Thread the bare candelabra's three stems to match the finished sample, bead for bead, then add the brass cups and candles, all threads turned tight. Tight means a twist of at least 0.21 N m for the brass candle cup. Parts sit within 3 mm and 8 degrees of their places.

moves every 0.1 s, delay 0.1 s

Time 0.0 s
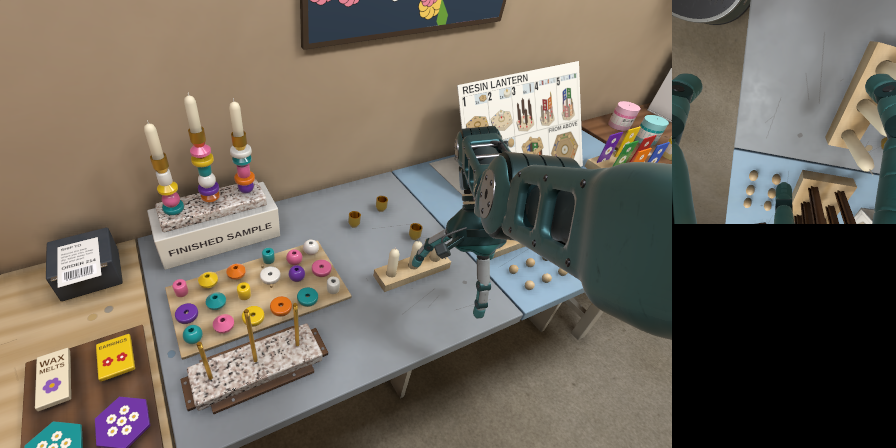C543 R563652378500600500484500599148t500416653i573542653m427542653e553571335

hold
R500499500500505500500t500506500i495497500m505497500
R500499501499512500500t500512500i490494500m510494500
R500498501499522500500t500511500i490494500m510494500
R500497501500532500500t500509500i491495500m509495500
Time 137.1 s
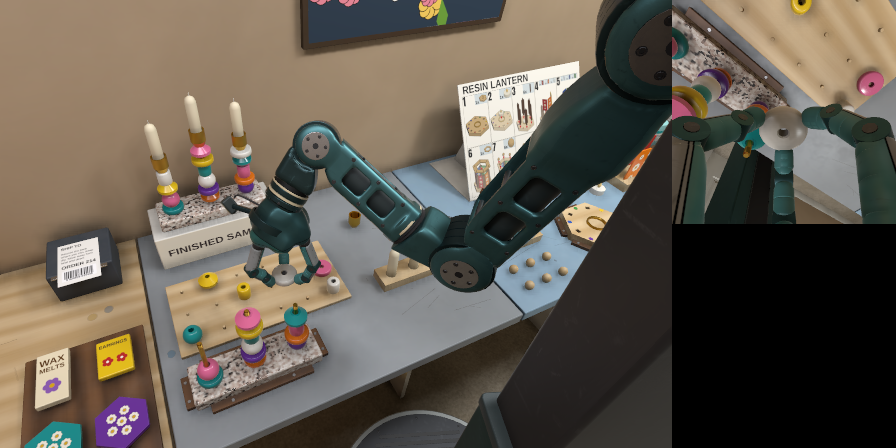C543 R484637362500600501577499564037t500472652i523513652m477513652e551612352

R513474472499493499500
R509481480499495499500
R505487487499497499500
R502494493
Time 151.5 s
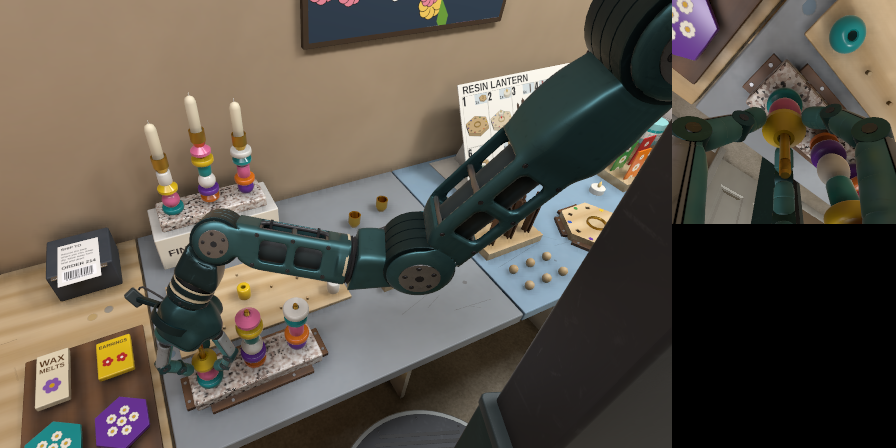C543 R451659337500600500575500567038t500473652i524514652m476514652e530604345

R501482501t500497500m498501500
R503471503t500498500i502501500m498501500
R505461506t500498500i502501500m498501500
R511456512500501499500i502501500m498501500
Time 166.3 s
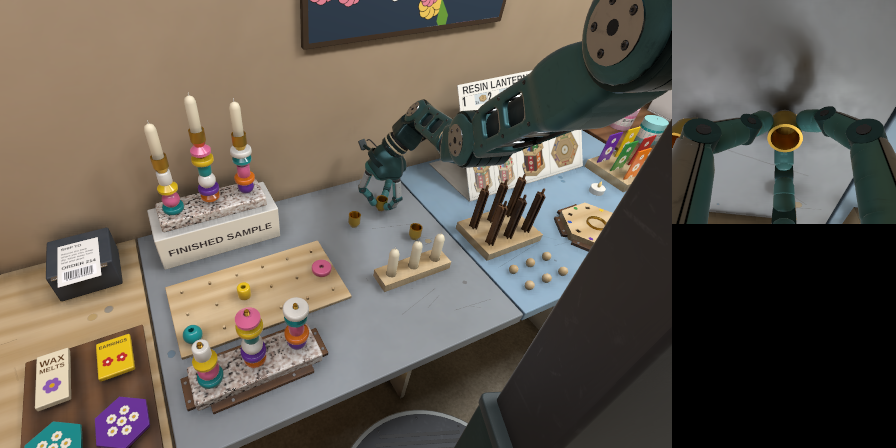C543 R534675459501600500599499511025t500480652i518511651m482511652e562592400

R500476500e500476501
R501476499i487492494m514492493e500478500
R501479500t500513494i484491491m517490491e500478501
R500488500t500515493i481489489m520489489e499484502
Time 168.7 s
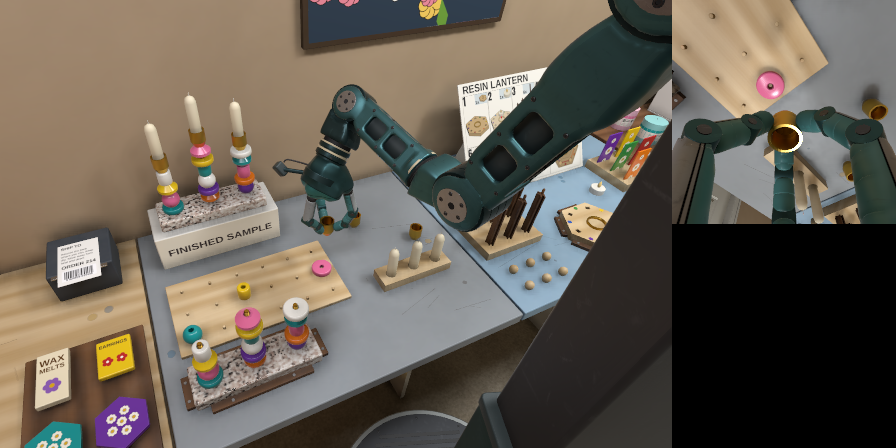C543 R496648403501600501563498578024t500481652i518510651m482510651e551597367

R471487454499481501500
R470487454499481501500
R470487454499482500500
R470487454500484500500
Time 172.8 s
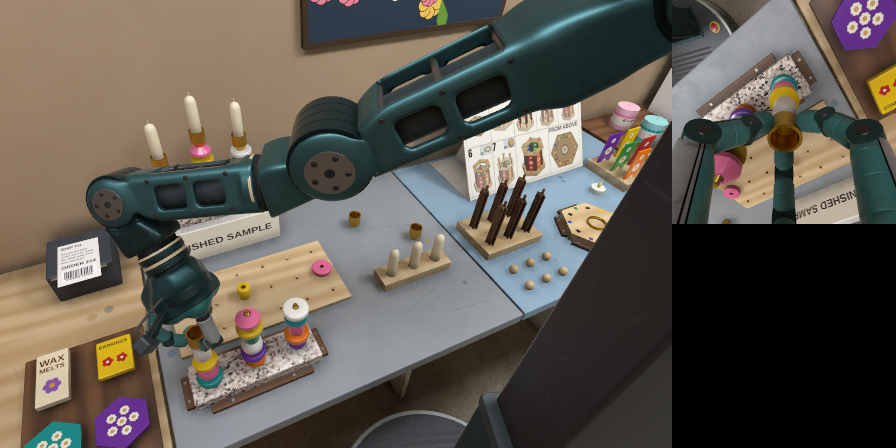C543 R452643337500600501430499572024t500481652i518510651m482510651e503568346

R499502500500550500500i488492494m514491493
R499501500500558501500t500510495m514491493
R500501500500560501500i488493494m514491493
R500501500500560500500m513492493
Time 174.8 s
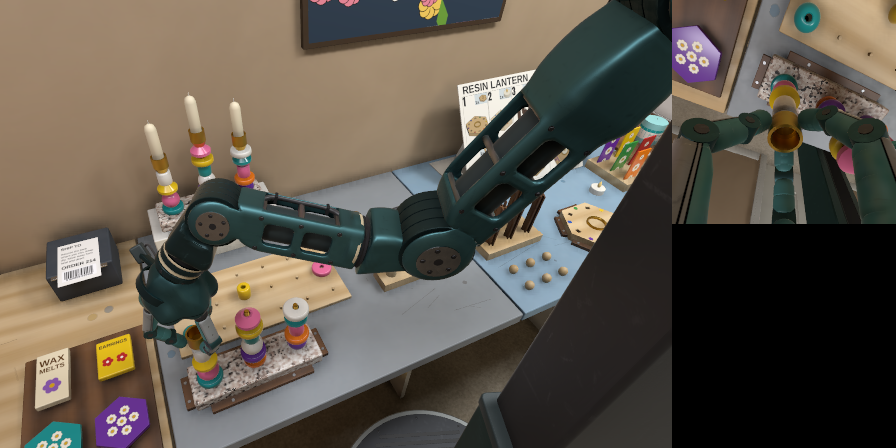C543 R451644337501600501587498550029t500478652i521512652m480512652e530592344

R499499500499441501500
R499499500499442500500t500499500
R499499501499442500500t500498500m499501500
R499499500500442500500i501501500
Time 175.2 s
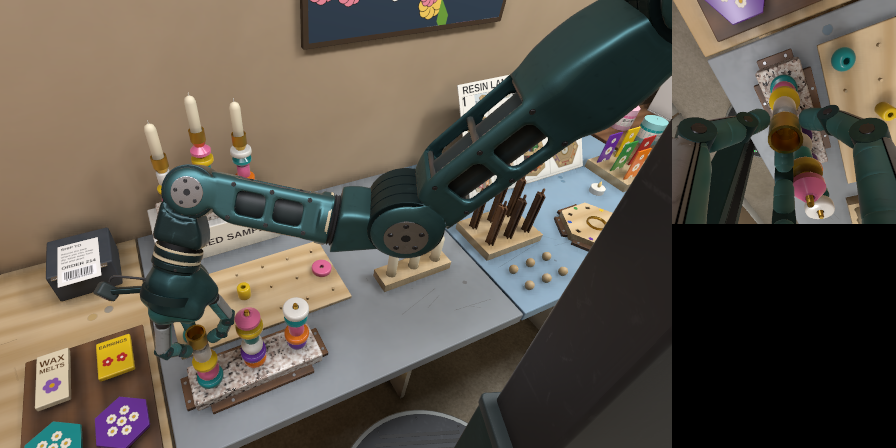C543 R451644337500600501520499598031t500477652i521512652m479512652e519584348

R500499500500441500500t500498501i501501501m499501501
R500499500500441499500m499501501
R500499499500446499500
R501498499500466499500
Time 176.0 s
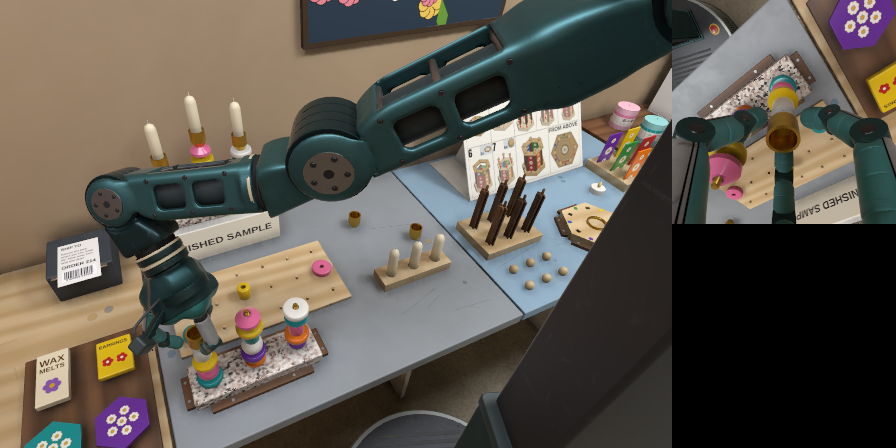C543 R451643337500600501425499566035t500474653i522513653m478513653e501565346

R500500500
hold
hold
R500500500500502500500t500503500i497499500m503498500
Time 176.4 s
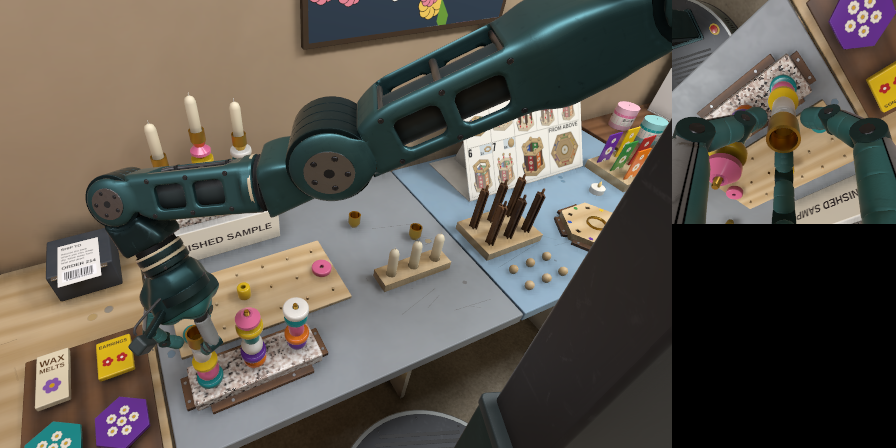C543 R451643337500600501425499566035t500474653i522513653m478513653e501565346

R500500501500504500500t500506500i496497500m505497500
R500500501500507500500
R500500500500513500500t500506500i495497500m501500500
R500500500500530501500t500500499i495497500
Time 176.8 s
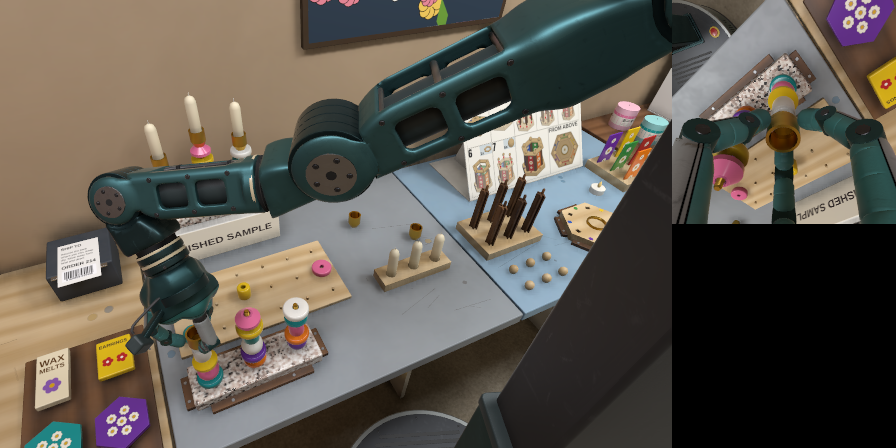C543 R451643337500600501430500572028t500478653i519511653m480511653e503568346

R500501500500547501500t500502499i499499499m503498499
R501501501500556500500t500507497i494497497m510494496
R501500501500559500500t500512496i489494494m515491493
R501500500500559501500t500514494i485491492m517490491
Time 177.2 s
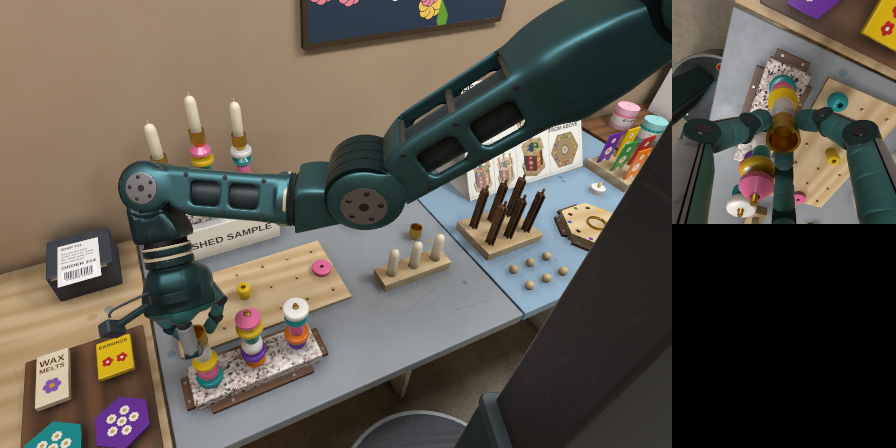C543 R451644337501600502501498600025t500479653i517510652m481511653e517583348

R501500500500559501500
R501500500500559501500
R501500499500558500500
R501500499500558500500
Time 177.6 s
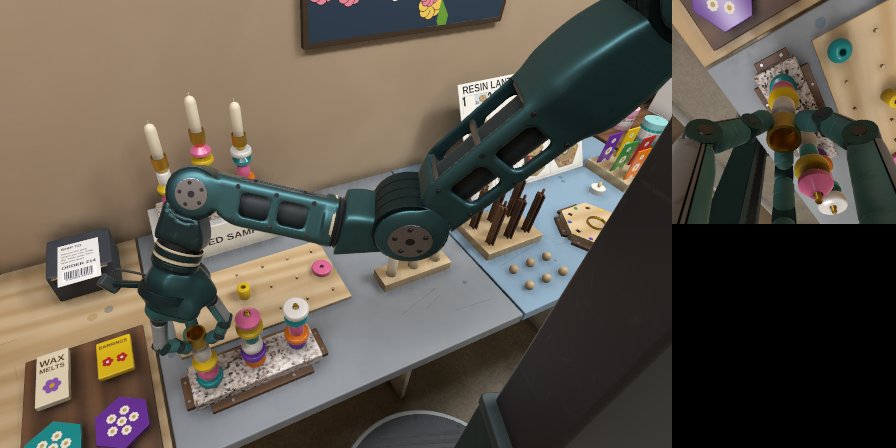C543 R451644337501600501569499573024t500480653i517510652m482511652e529592345

R501500499500554501500
R500499499501535501500
R500499498501514501500
hold
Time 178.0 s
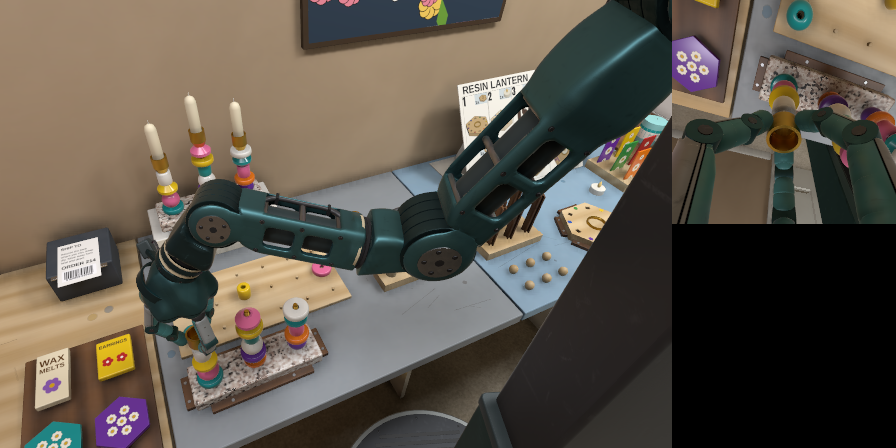C543 R451644337501600500598499519024t500480652i517510652m481511652e534594342

hold
R500499499501498500500t500510496i489493494m512493494
R500499499501496500500t500503498i496498498m504497498
R500499499500492500500t500499500i501500500m499500500
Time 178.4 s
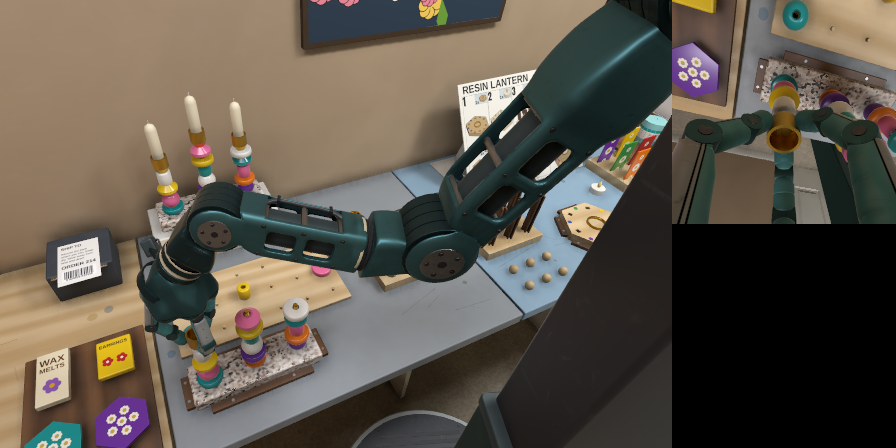C543 R451644337500600500598500520025t500480653i518510652m481511653e534594342

R500499499500486499500t500499500m499501500
R500500499501469499500t500498500i501501500m498501500
R500500500501452500500t500498500i501501500m498501500
R500500500500443500500t500497500i501501500m498501500
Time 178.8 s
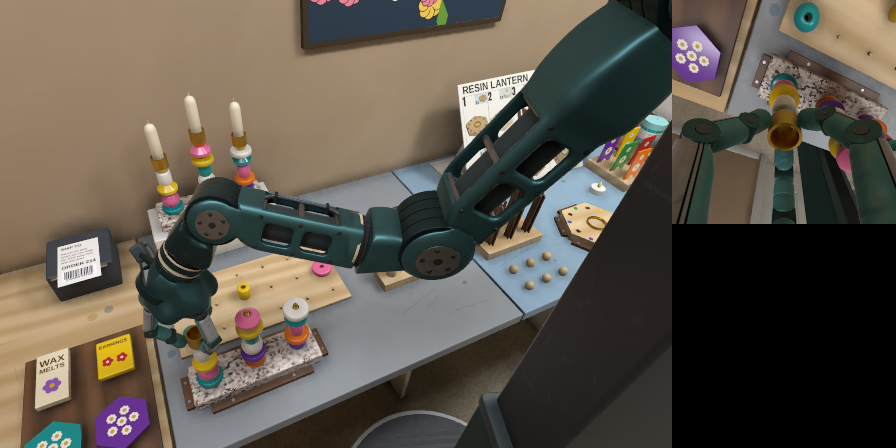C543 R451644337501600501587498550030t500477653i520512653m480512653e531593344

R499499500499442500500t500498500i501501499
R499499501499442500500
R499499501499441500500
R499500500500441499500
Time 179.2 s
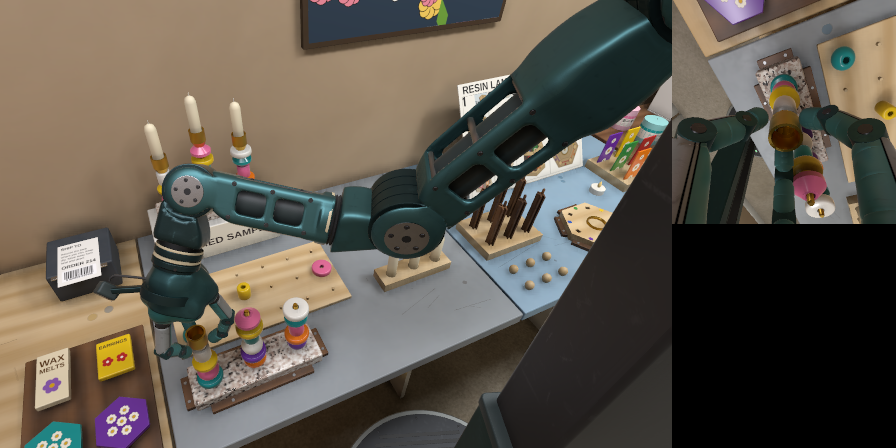C543 R451643337500600501510499600033t500475653i521512652m478512653e519585348

R499500500500442499500
R500499499500442500500
R500498499500445500500
R501498499500465499500
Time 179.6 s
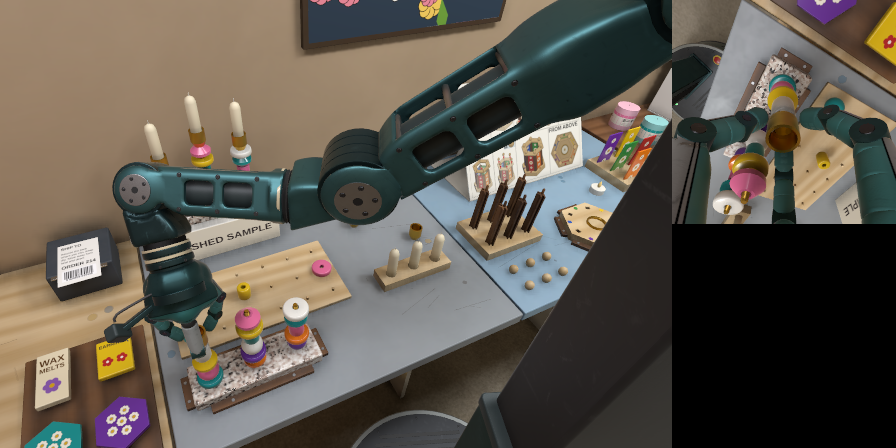C543 R451644337499600501440499580033t500475653i522512652m478512653e504569346

R501499499500487499500
hold
R500499501500500500500
hold
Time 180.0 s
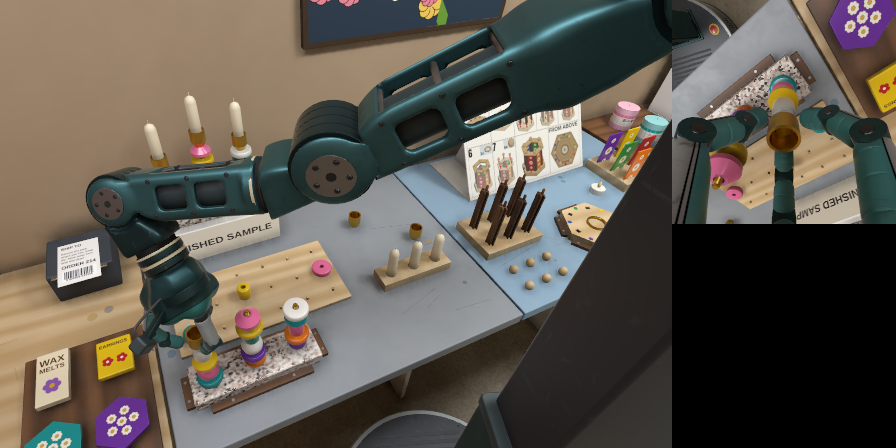C543 R451643337499600501425499566033t500475653i522512652m478513653e501566346

hold
R500501500500502500500t500504500i498499501m503498500
R500501500500504500500t500506500i496498501m505497500
R501500500500507500500i496498500
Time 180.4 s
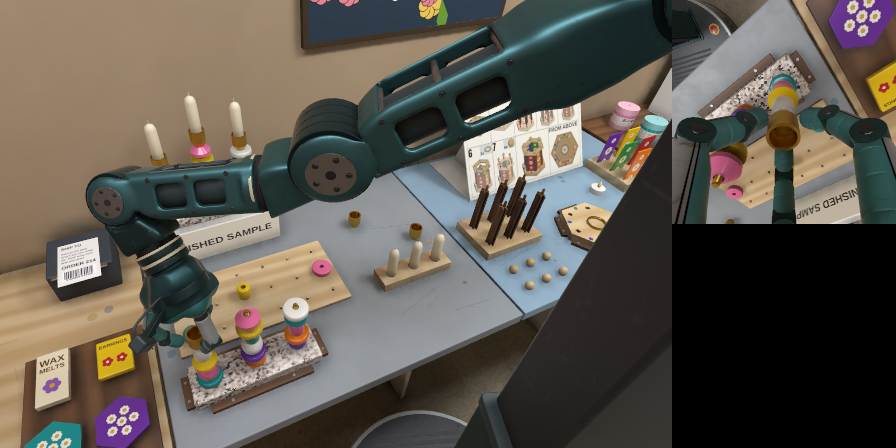C543 R451643337500600501426499568029t500478653i520512653m480512653e502566346

R500500500500513500500t500501500i495497500m500500499
R500500500500530501500t500500499i497498499m500500499
R499500500500548501500t500507497i493496497m508495496
R501501500500557500500t500512495i490494494m514492494
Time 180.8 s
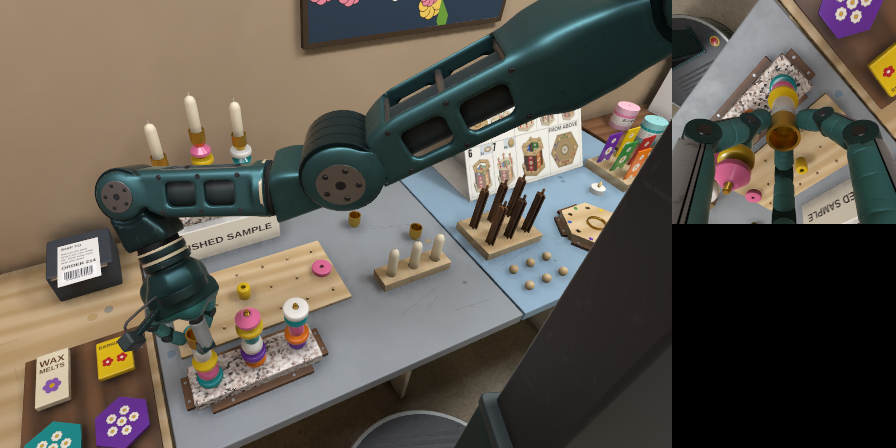C543 R451643337499600501460499592027t500478653i517510653m480512653e510576348

R501500501500558500500t500515494i486492492m519489491
R501500500500558500500i486492492
R501500500500559501500m517490492
R501500500500559501500m516490492
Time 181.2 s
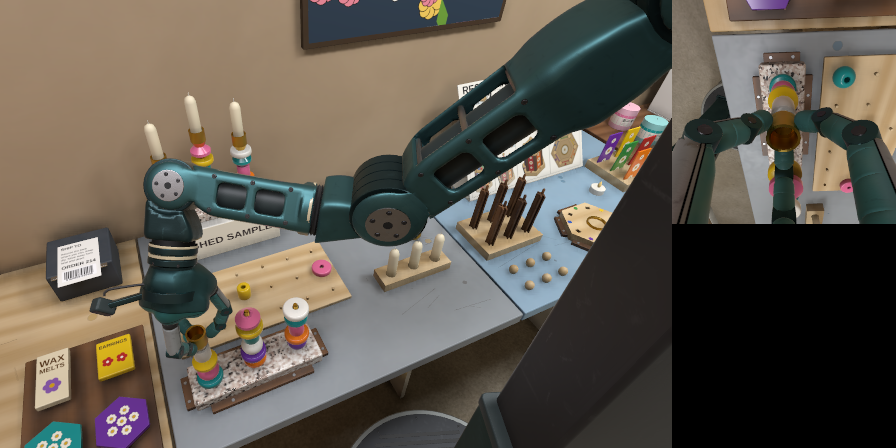C543 R451643337501600501532498595024t500480653i517510652m481511652e524588347

R501500499500559501500m516490492
R501500499500558500500
R501500499500554500500
R500500499501535501500
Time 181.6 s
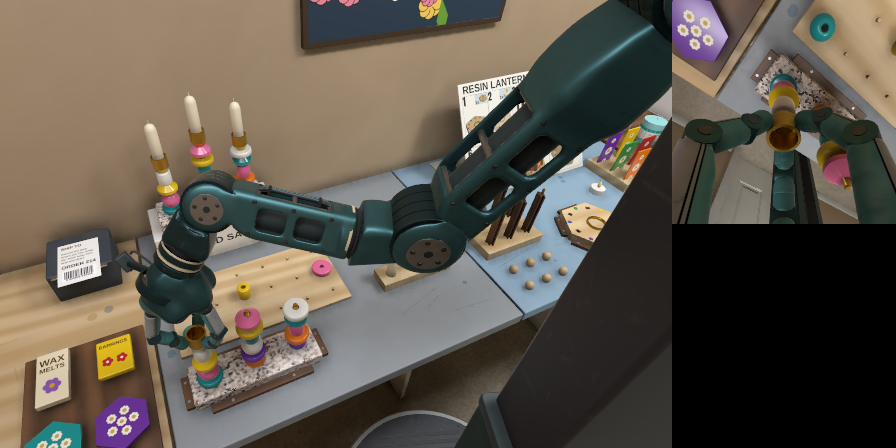C543 R451643337502600499592499539024t500480653i517510652m481511652e533594343

hold
hold
hold
Rt500507497i492496496m508495496
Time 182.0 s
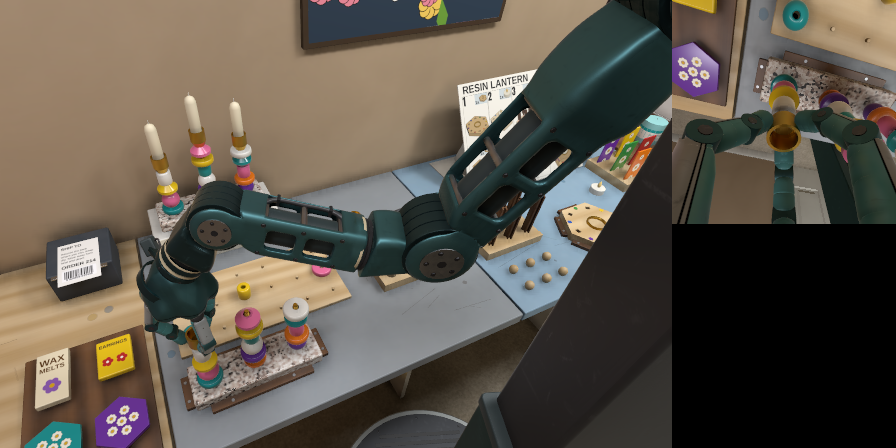C543 R451643337500600500598500519024t500480652i517510652m481511652e534594342

R500499499500496500500t500499500i499500500m501500500
R500499499500492500500i501500500m499500500
R500500499501486499500t500498500i501501500m499501500
R500500499501469499500t500498500i501501500m498501500
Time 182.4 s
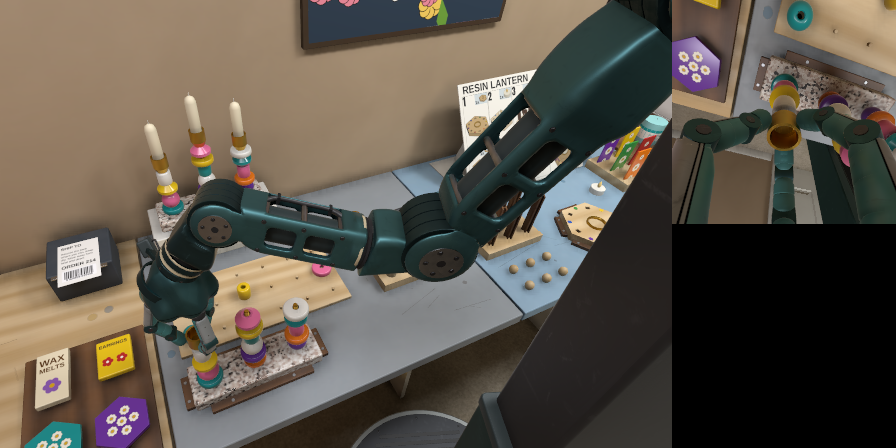C543 R451643337501600500594499534029t500478653i520511653m480511653e533594343

R500501500501452500500t500498500i501501500m498501500
R500500501500444500500i501500499
R499500501499442500500
R499500500499441500500
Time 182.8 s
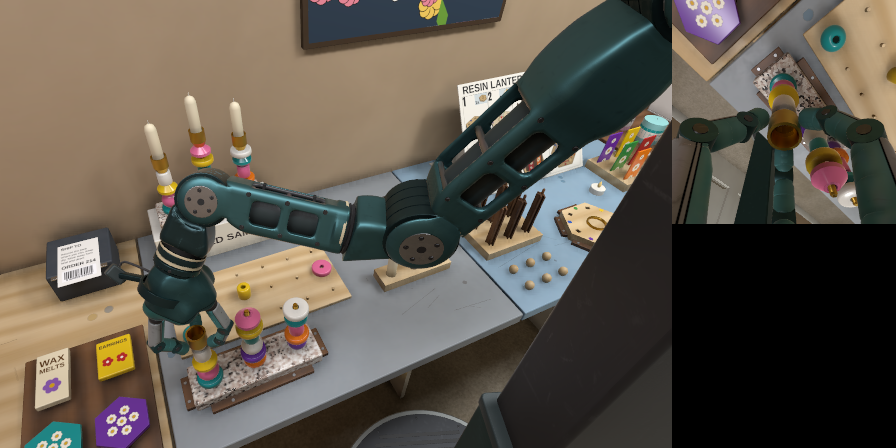C543 R451644337500600501540499591032t500476653i521512652m478512653e526590347

R500500500500441500500t500499500
R500499500500442499500
R499499500500442499500
R499499500500442500500
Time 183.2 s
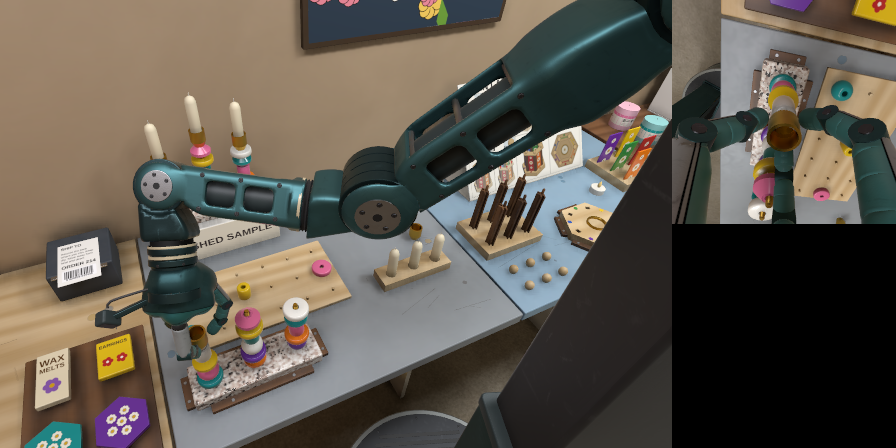C543 R451644337499600501468498595033t500475653i521512652m478512653e511578348

R500499499500445500500
R501499499500465499500
hold
R501500500500498499500
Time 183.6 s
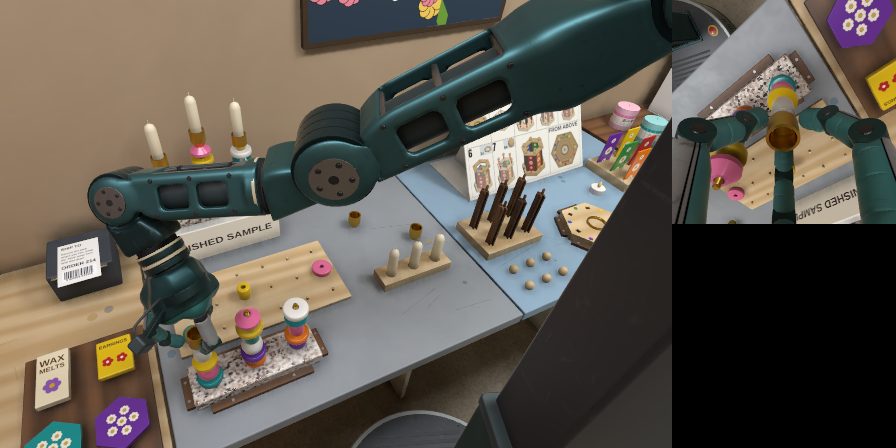C543 R451643337500600501425499566033t500475653i521512652m478512653e502566346

hold
hold
R500500501500502500500t500504500i498499501m503498500
R500500500500504501500t500506500i497498501m505497500
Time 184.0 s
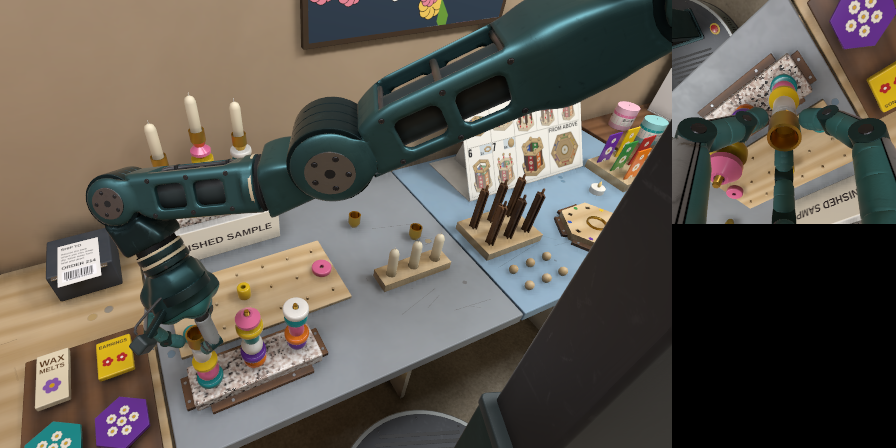C543 R451643337500600501425499566032t500476653i521512652m479512653e501565346

R500500500500507500500i496498500
R500500500500513500500t500501499i495497499m501499499
R499501501500531500500t500504498i496498498m505497498
R500501501500548501500t500509496i491495496m511494495
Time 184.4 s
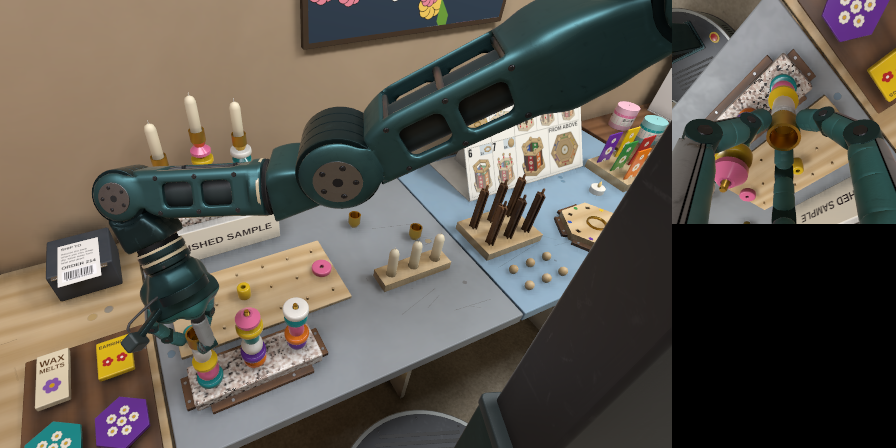C543 R451643337500600501443499582027t500478653i518510653m480511653e506571347

R501500500500556501500t500513495i488493494m515491493
R501500500500558500500t500515494i486492493m517490492
R501500500500559500500
R501500500500559501500
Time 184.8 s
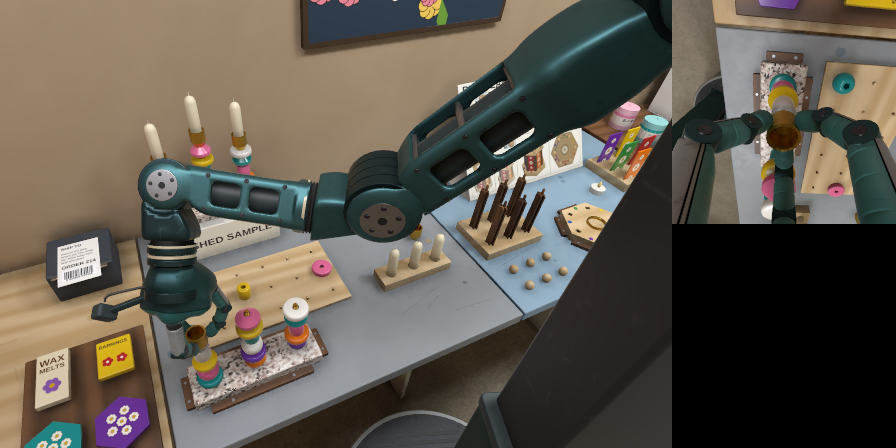C543 R451643337501600501522498597024t500480653i517510652m482511653e520586348

R501500500500558501500
R501500500500558501500
R501500500500559500500
R501500499501555501500
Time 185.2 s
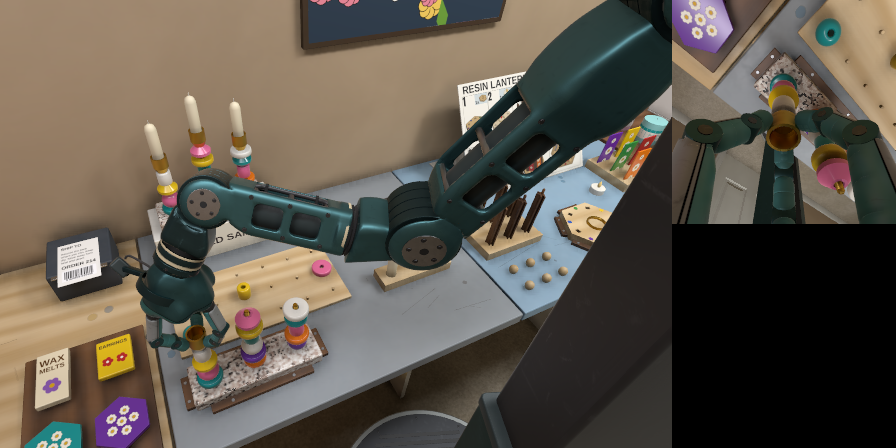C543 R451643337502600500588499548024t500480653i517510652m482510653e531593344

R500500499501535501500
hold
hold
R500500499501500500500
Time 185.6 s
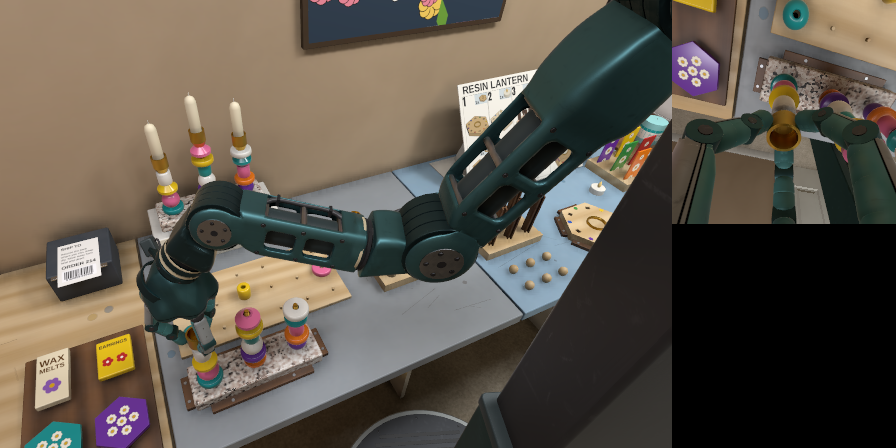C543 R451643337501600500598499519024t500480653i517510652m482510653e534594342

Rt500513494i486491492m515490491
Ri486491492m515490491
Rt500510496i489493495m512492494
R500500499500499500500t500503499i496498499m504497499
R500500499500497500500t500499500i501500500m499500500
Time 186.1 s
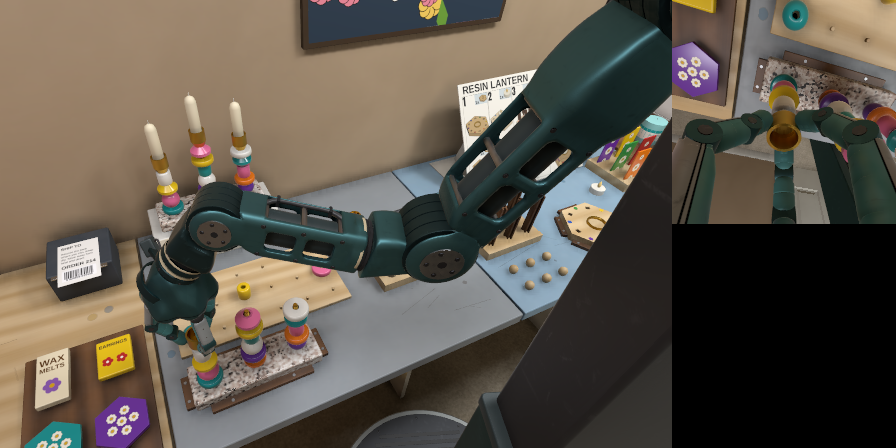C543 R451643337500600500598500519026t500479653i518510653m481511653e534594342

R500500499500493500500t500499500m499501500
R500500499500486499500t500498500i501501500m498501500
R500500500500469499500t500498500i501501500m498501500
R500501501500452500500t500497499i502501499m497502500
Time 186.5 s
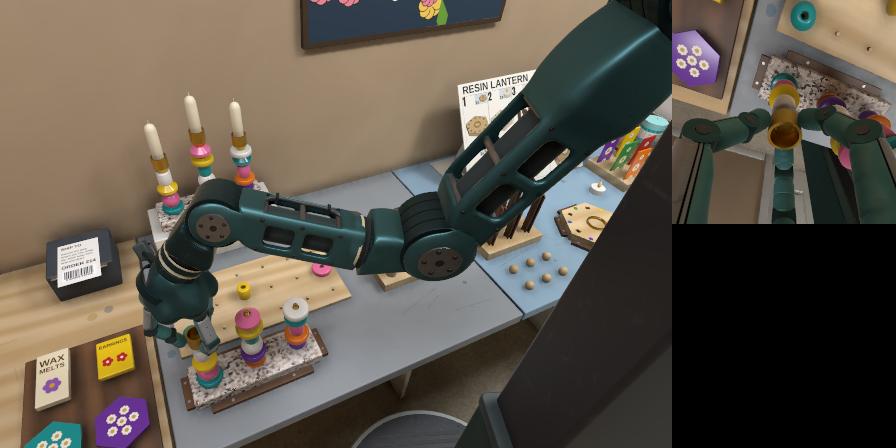C543 R452643337501600500591498542030t500477653i520512653m480512653e532593343

R500500501500444500500m498501500
R499499501500442500500t500499500
R499499500499441500500
R499500500499441500500
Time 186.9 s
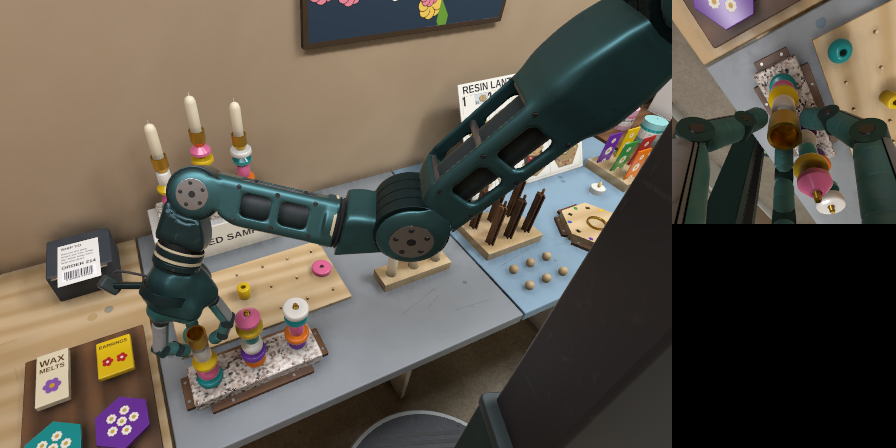C543 R451644337500600501531499595034t500475653i522512652m478513653e522587347

R499500500500441500500
R499500500500442500500m500500499
R500499500500442499500
R500499500500446499500
